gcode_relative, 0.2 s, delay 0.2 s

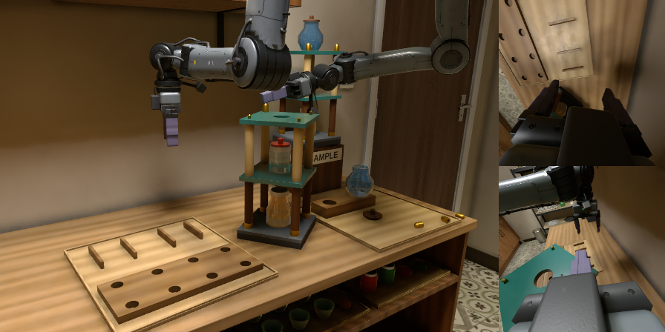R 329 70 1173, 11 96 -25, 99 -11 0, 0. L 388 333 1074, 0 0 -100, 96 -28 0, 85. Base. Camera -615 717 1292, 81 -51 -27, -53 -85 1

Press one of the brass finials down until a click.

T1 G91 G1 X2.2 Y2.1 Z5.9 A0.7 B0.0 C0.0 S0.0
